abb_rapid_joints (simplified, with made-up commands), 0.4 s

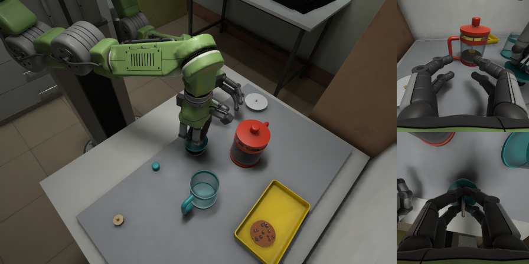R joints -22 24 69 16 54 -140 148, 578 2 80, 0 0 -100, 30 -95 0, 0, tips 18 -6 147, 18 5 147, -18 7 147, -18 -4 147. L joints 1 -41 52 96 34 -39 77, 582 151 86, 95 -21 -24, -21 -98 0, 36, tips 18 26 146, 18 -26 146, -18 -25 146, -18 26 146. Torso joints 691. Base. Camera 825 -265 600, -39 44 -81, 71 70 4
T_ROB_R: MoveAbsJ [-22.0,24.0,68.8,16.1,53.7,-140.0,148.5], v10, fine, tool0;
T_ROB_R: g_MoveTo 0.0;
T_ROB_R: Set_thumb [18.3,-5.7,146.9];
T_ROB_R: Set_index [18.4,5.4,147.0];
T_ROB_R: Set_middle [-18.4,6.8,146.5];
T_ROB_R: Set_ring [-18.4,-4.4,146.9];
T_ROB_L: MoveAbsJ [1.1,-40.7,52.2,95.7,34.0,-39.2,76.8], v10, fine, tool0;
T_ROB_L: g_MoveTo 35.8;
T_ROB_L: Set_thumb [18.4,26.0,146.4];
T_ROB_L: Set_index [18.4,-25.8,146.4];
T_ROB_L: Set_middle [-18.4,-25.3,146.4];
T_ROB_L: Set_ring [-18.4,26.0,146.4];
Set_torso [690.5];
Set_base [0.0,0.0,0.0];

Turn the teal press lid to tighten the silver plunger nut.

T_ROB_R: MoveAbsJ [-21.8,24.1,61.8,27.1,60.8,-148.5,101.7], v150, fine, tool0;
T_ROB_R: g_MoveTo 0.1;
T_ROB_R: Set_thumb [18.3,-3.0,144.7];
T_ROB_R: Set_index [18.4,0.1,144.9];
T_ROB_R: Set_middle [-18.4,3.5,144.4];
T_ROB_R: Set_ring [-18.4,-0.7,144.5];
T_ROB_L: MoveAbsJ [1.1,-41.8,54.2,94.6,34.1,-38.9,76.6], v20, fine, tool0;
T_ROB_L: Set_thumb [18.4,25.2,146.3];
T_ROB_L: Set_index [18.4,-25.0,146.3];
T_ROB_L: Set_middle [-18.4,-25.4,146.1];
T_ROB_L: Set_ring [-18.4,26.1,146.3];
Set_torso [688.6];
Set_base [0.1,0.0,0.0];
